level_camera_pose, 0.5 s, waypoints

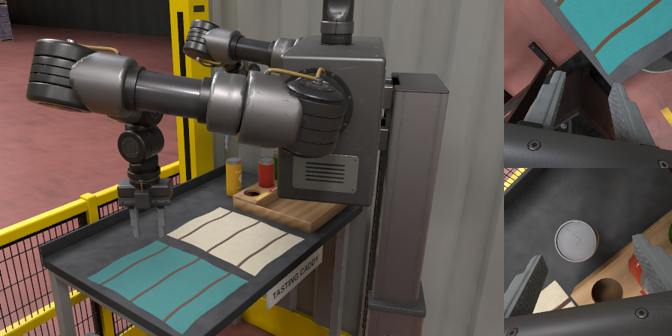R -44 534 1612, -16 93 34, 90 0 43, 86. L -230 511 927, 0 100 0, 100 0 3, 45. Base. Camera 1537, 0 36 93, 100 0 0
R489634653484593534590500543086 L443628482500600500600500503045 B500500500

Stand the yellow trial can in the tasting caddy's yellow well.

R484633653484593534589499546086
